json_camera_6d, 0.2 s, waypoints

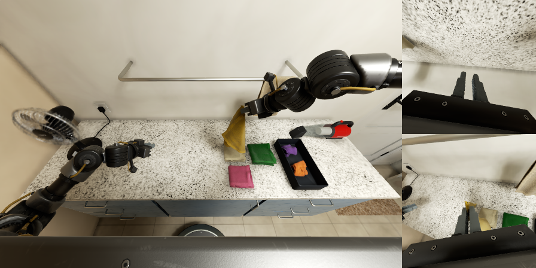R 183 -100 563, -36 3 93, 89 -29 35, 5. L -265 60 705, 24 -10 97, -95 -25 21, 16. Base. Head 0 50. Camera 1041, 0 -64 -77
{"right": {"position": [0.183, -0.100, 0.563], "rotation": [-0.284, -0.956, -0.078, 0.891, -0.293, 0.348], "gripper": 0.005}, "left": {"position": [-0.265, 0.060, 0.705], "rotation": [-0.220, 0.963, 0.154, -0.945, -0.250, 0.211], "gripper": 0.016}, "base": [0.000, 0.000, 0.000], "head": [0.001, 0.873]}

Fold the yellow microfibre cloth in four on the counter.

{"right": {"position": [0.157, -0.101, 0.570], "rotation": [-0.267, -0.961, -0.067, 0.888, -0.272, 0.371], "gripper": 0.003}, "left": {"position": [-0.265, 0.060, 0.705], "rotation": [-0.220, 0.963, 0.155, -0.945, -0.250, 0.212], "gripper": 0.016}, "base": [0.000, 0.000, 0.000], "head": [0.003, 0.873]}
